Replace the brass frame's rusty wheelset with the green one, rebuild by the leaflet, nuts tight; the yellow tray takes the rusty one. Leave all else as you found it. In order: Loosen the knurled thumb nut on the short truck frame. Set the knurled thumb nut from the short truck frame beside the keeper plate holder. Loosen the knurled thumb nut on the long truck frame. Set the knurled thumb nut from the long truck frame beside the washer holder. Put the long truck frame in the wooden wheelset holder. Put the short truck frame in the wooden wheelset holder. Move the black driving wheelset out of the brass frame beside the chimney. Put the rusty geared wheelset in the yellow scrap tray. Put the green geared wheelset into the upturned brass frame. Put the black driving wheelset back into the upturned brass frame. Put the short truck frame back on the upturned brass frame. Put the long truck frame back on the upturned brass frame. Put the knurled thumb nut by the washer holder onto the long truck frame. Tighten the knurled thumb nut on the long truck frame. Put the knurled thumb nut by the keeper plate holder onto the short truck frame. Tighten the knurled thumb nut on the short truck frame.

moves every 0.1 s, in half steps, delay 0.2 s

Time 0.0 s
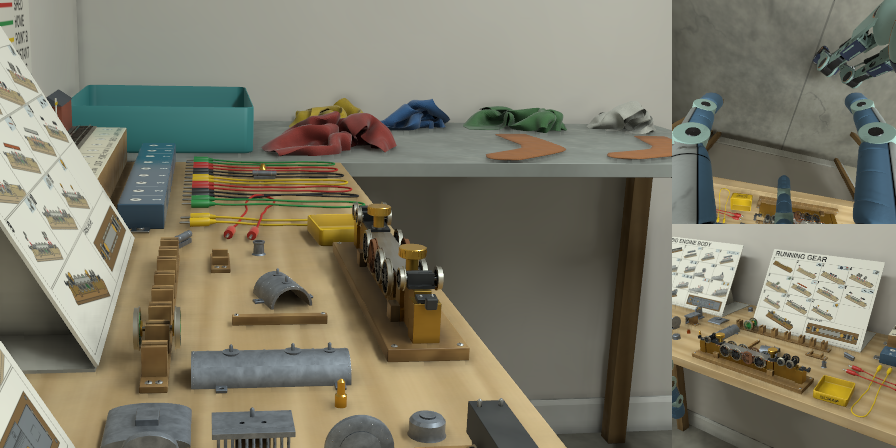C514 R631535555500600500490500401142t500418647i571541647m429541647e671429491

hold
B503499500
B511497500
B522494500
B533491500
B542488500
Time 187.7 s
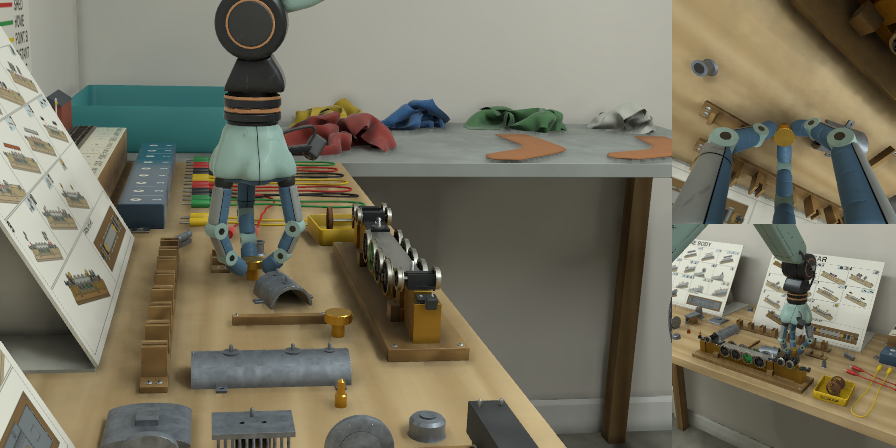C514 R481575500501600500525500403019t500482646i516509646m485509646e549458501

R502426501500498500500
R508414502500492500500
R520416504500484500500
R545442509500462500500
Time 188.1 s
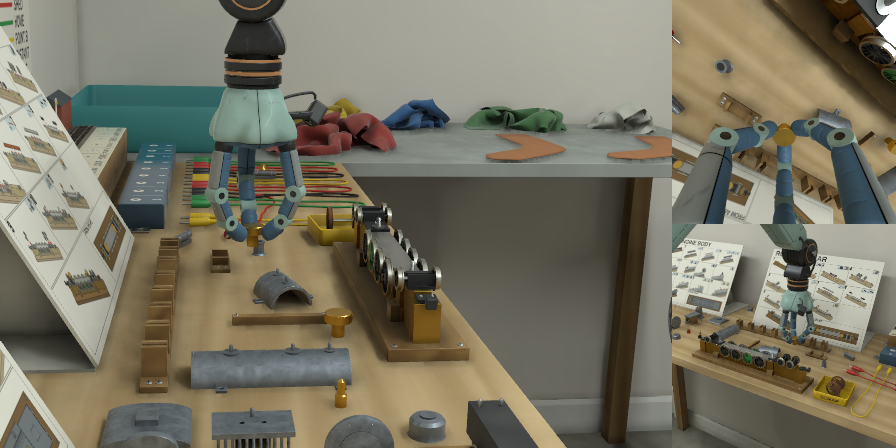C514 R481562500500600500526500404019t500482646i516509646m485509646e555451501

R570474514500442500500
R584490517500428500500
R590496520500424500500
R586500518501428498500
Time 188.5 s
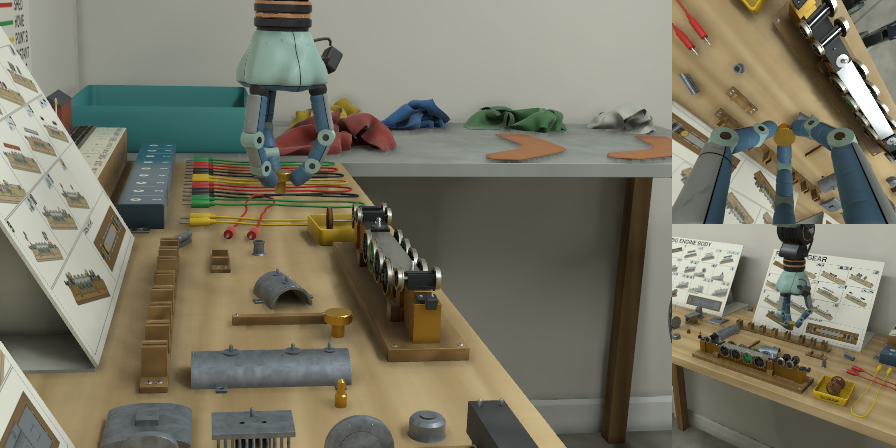C514 R493551502499600500557500418019t500482646i516509646m485509646e568440502

R576502515501434498500
R561510513499446497500
R545518509499460497500
R525528505500478500500
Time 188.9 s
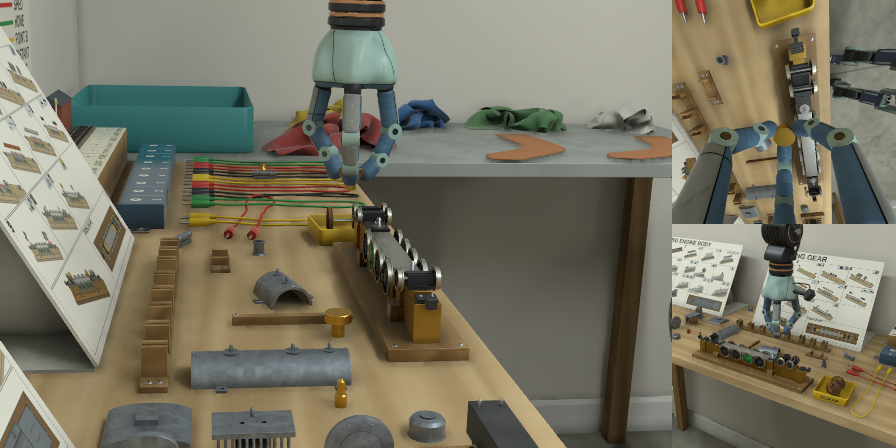C514 R510551506499600500590500457019t500482646i516509646m485509646e579434504

R508530502m512490493
R500520500
R500508500501500498500
R500500500
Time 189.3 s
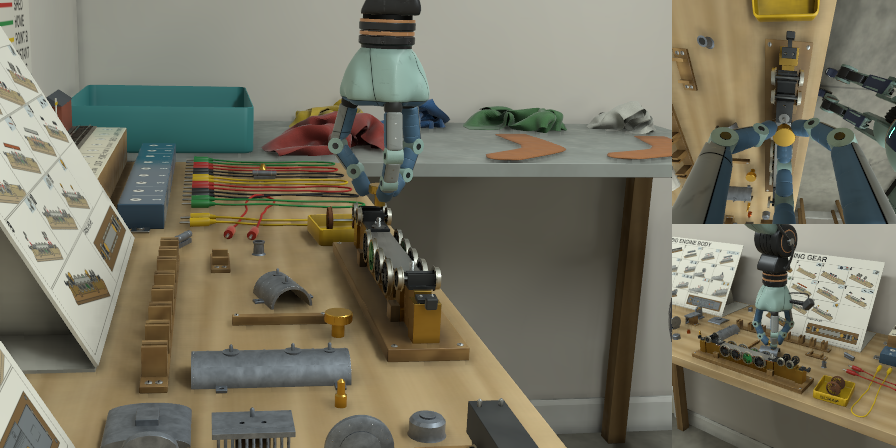C514 R515557507500600500595500470019t500482646i516509646m485509646e578434504

hold
hold
R500504500
R500508500
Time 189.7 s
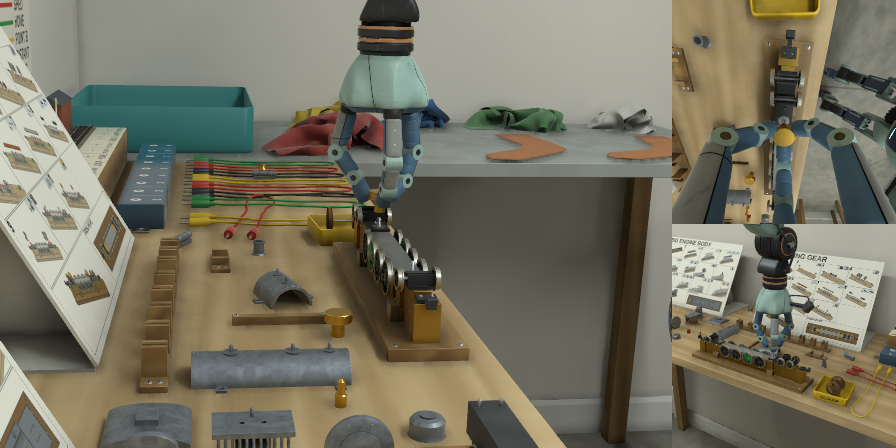C514 R515557507500600500595500470019t500482646i516509646m485508646e577434504

R500510500
R500510500
R500510500
R500508500
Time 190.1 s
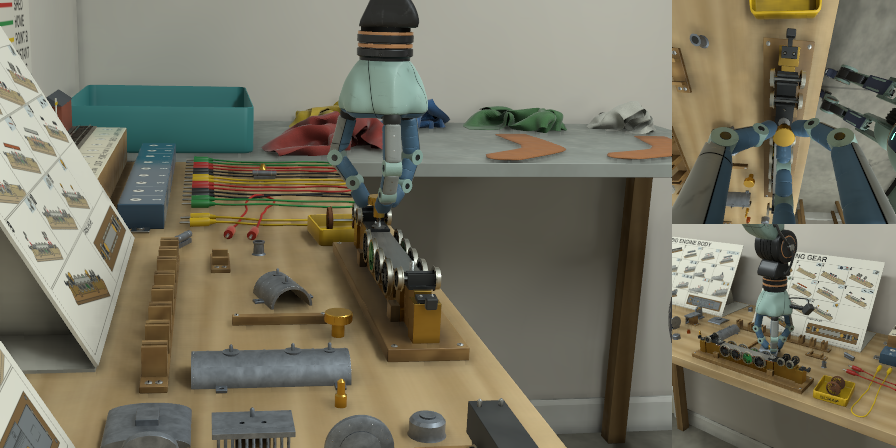C514 R515559507500600500595500470019t500482646i516509646m485508646e576435504

R500504500
R500502500m513492493
hold
hold
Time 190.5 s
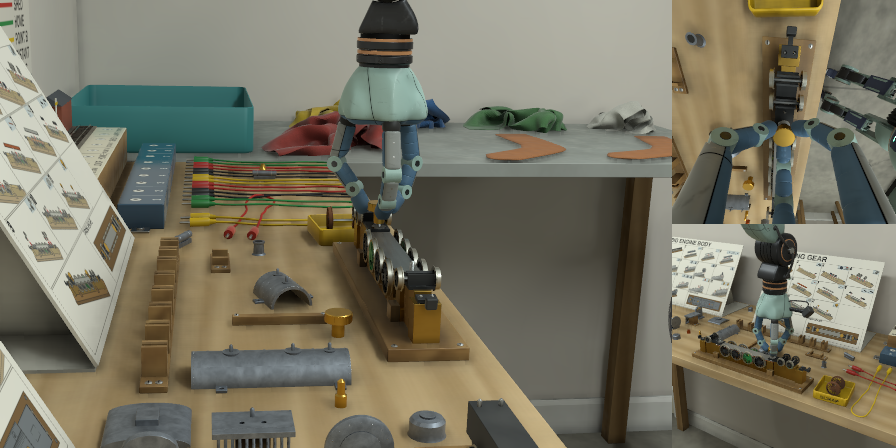C514 R515561507500600500595500470019t500482646i515509646m484508647e575435504

R500498500500510500500
R500498500500524500500
R499498502500542500500
R499498502500562500500
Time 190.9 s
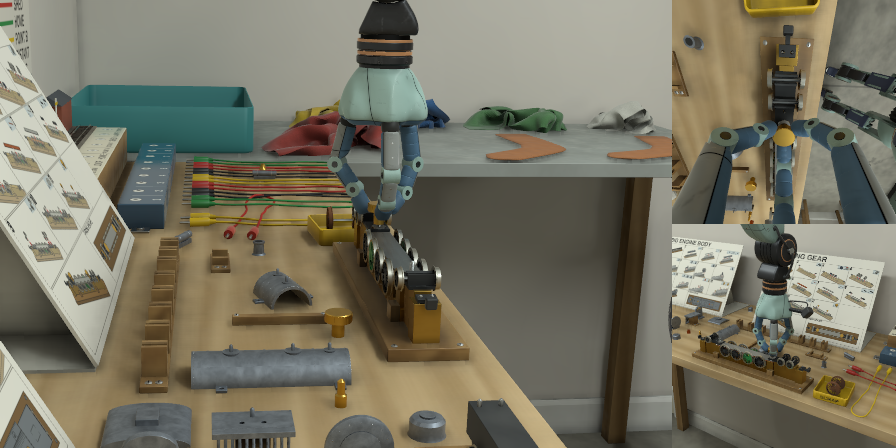C514 R515561507500600500592500462019t500482646i516509646m485509647e575435504

R500500500502584501500
R500500500502600501500
R500498500500608500500
R499498502500610500500
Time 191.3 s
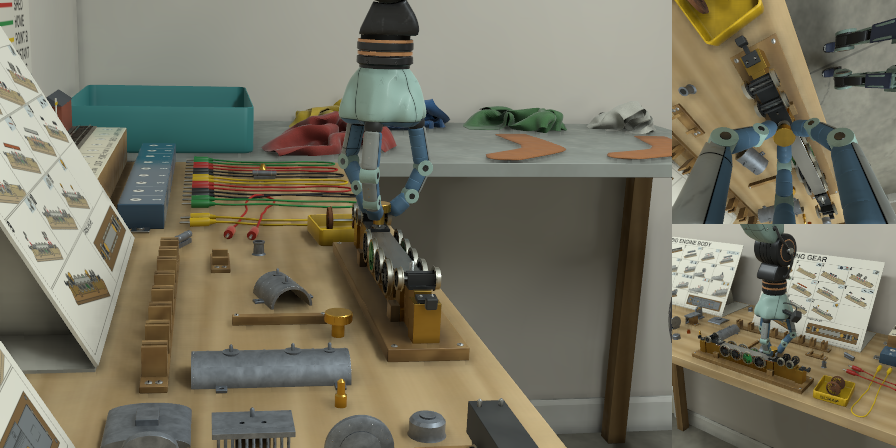C514 R515561507500600501554500416019t500482646i516509646m485509647e575435504

R499500502500612500500
R500500500500612500500
R500498500500610500500
R500500500500610500500
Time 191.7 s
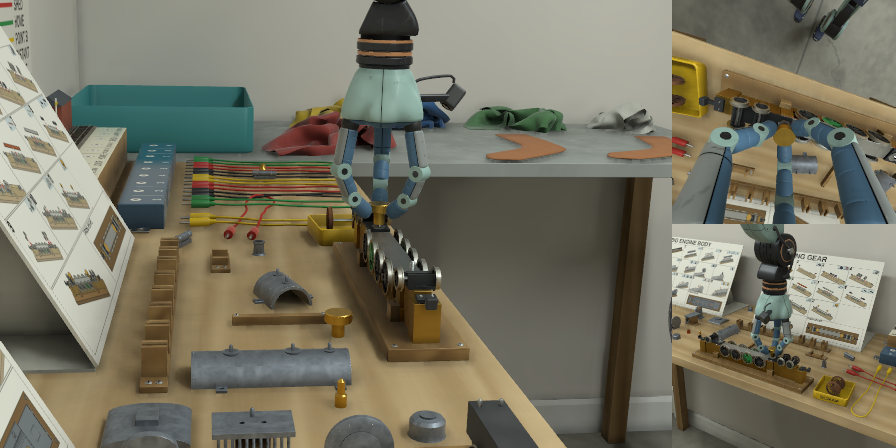C514 R515561507500600500473500404019t500482646i516509646m485509646e575436504

R500500500500612500500
R500498500500612500500
R500500500500612500500
R500500500500610500500
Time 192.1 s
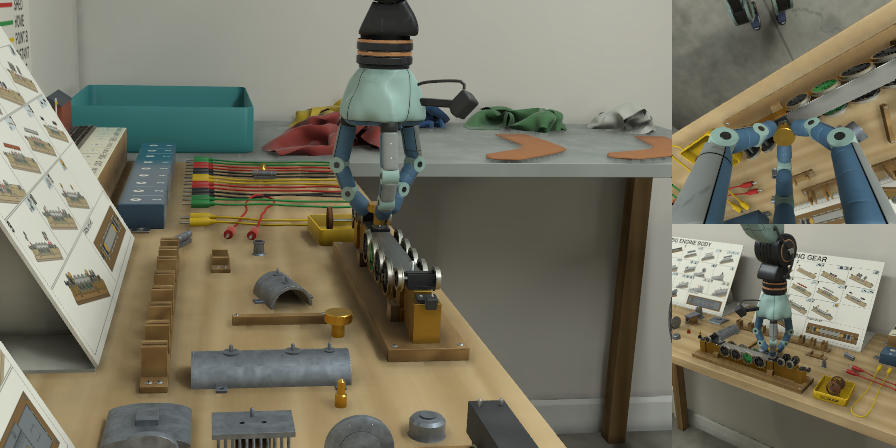C514 R515561507501600500410501456019t500482646i516508646m485509646e575436504

R500500500500612500500
R498500499500610500500i486494494m512490493
R498500499500610500500
R500500500500612500500
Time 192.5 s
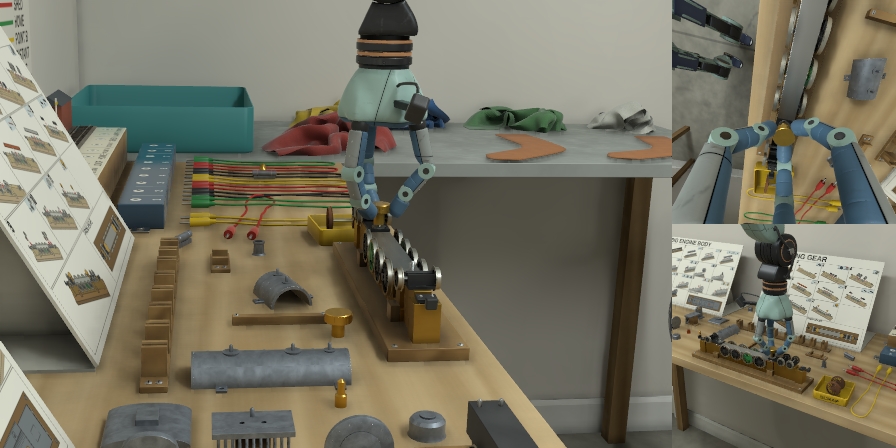C514 R515561507501600500407501537019t500482646i516508646m485509646e575436504

R500500500500612500500
R500500500500610500500
R500500500500612500500
R500500500500612500500
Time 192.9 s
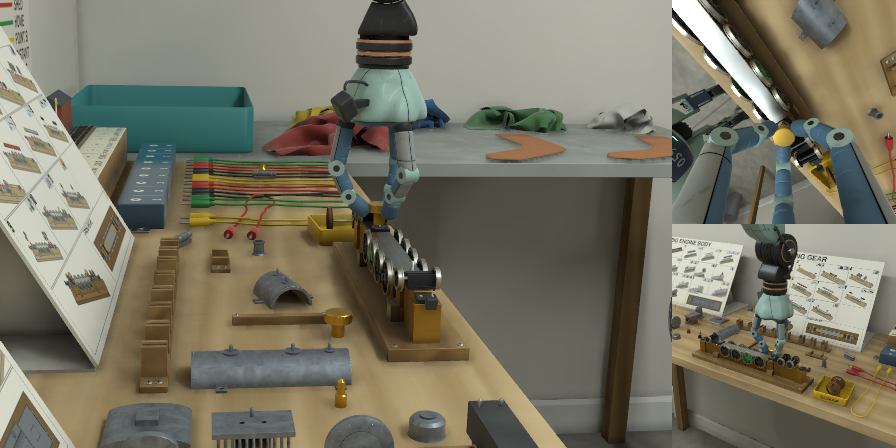C514 R515561507501600500465501594019t500482646i515509646m485508646e575436504

R498500499500610500500
R498500499500612500500
R500500500500612500500
R499500502500612500500
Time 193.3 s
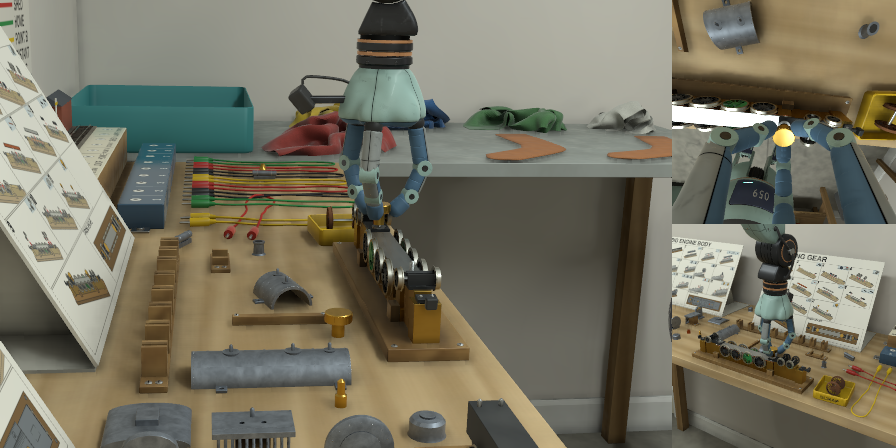C514 R515561507500600499546500589019t500482646i515509646m485508647e575436504

R497500501501610498500
R498500499501602498500
R500500500502564501500
R499500502502522501500
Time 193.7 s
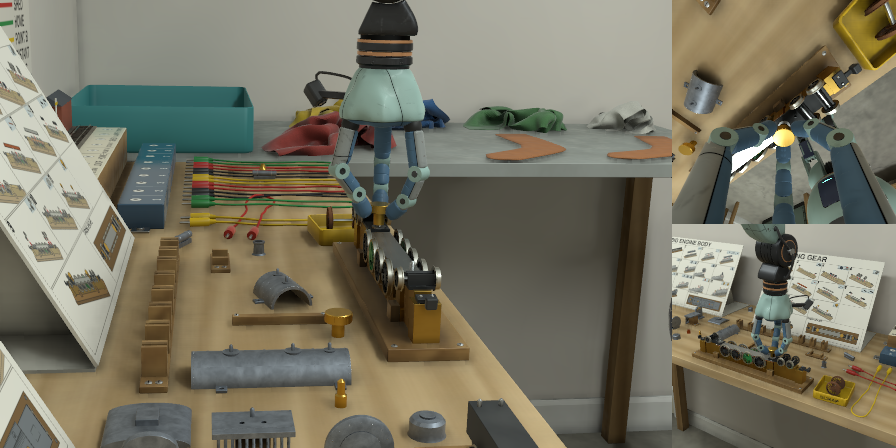C514 R515561507501600499596499526019t500482646i515509646m484508647e575436504

R497500501500504500500
hold
hold
R500500500500498500500t500508497i491494495m510493495
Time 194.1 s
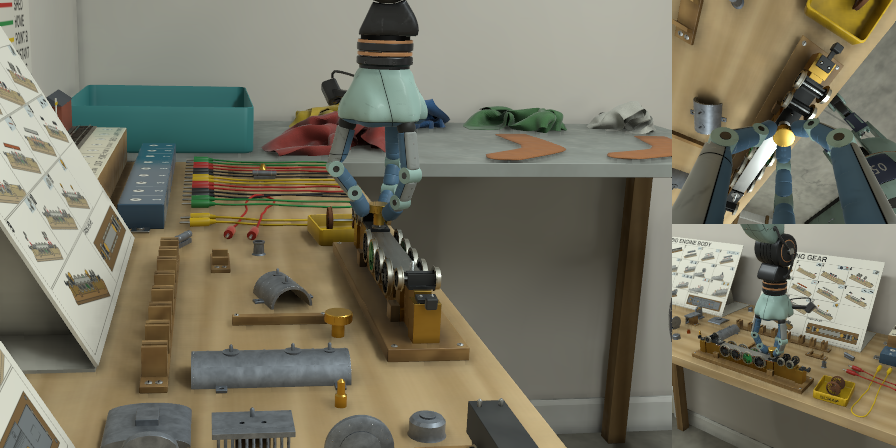C514 R515561507500600500599500516019t500482646i515509646m484508647e575436504

R500500500500496500500t500503499i497498498m504498498
R499500502500496500500t500499500i501501500m499501500
R499500502500488500500t500497500i503502500m497502500
R500500500500450500500t500496500i503502500m497502500
R500500500500412500500
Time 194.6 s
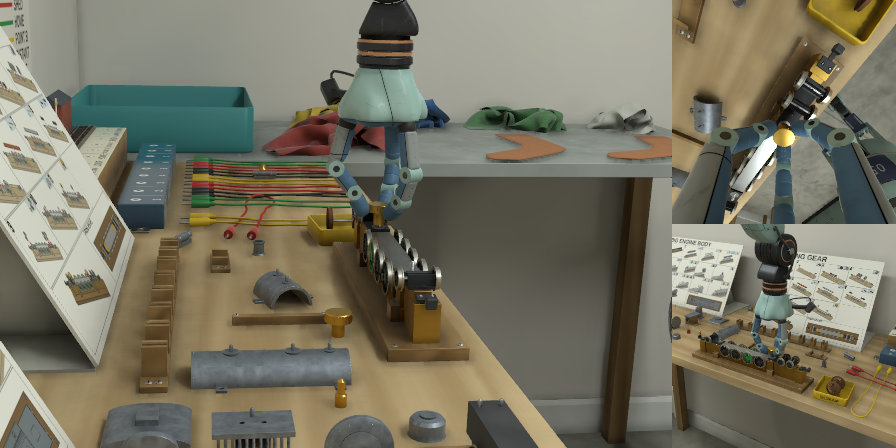C514 R515561507500600500598500519022t500481646i516510646m483509647e575436504

R500500500500394500500t500499500
R500500500500390500500t500499500i502500500m499501500
R500500500500388500500
R500500500498392499500t500499500i501500500
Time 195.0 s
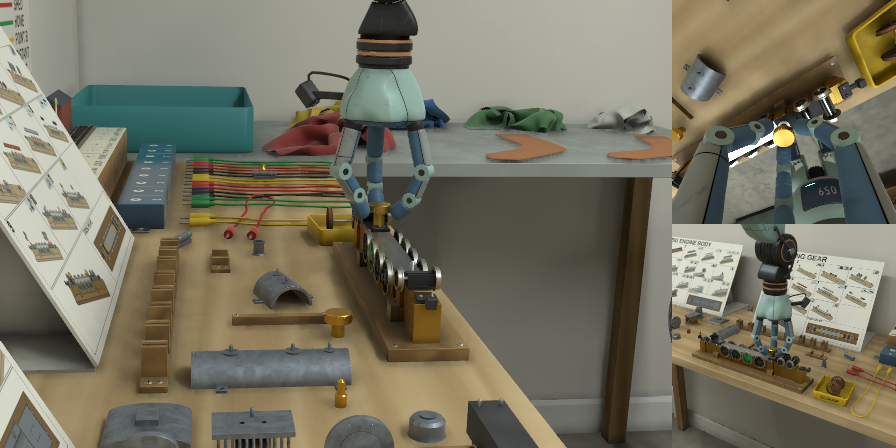C514 R515561507500600500566500575028t500478646i519512646m480511647e575436504

R500500500498392499500
R500500500500392500500
R500500500500390500500
R500500500500390500500
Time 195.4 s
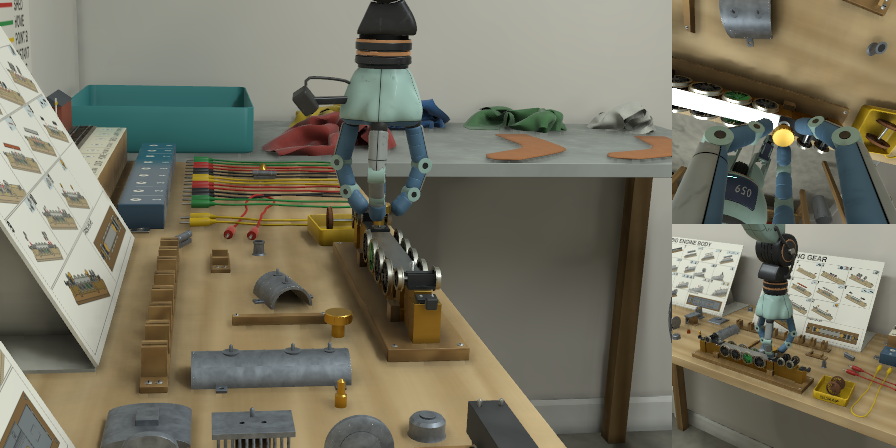C514 R515561507501600500489500599030t500477646i520511646m480511647e575436504

R500500500500392500500
R500500500500390500500
R500500500500388500500
R500500500500390500500
